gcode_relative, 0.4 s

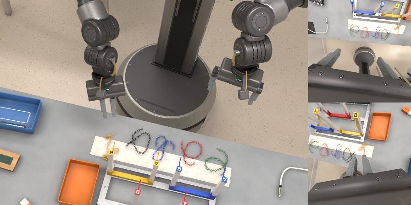R 684 -70 193, 32 27 -91, 53 -85 -7, 16. L 579 256 368, 0 0 -100, 0 -100 0, 110. Camera 1298 159 1422, -50 -8 -86, -33 94 11

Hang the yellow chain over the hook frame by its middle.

T1 G91 G1 X19.9 Y37.0 Z-77.4 A2.7 B-7.2 C8.9 S16.1
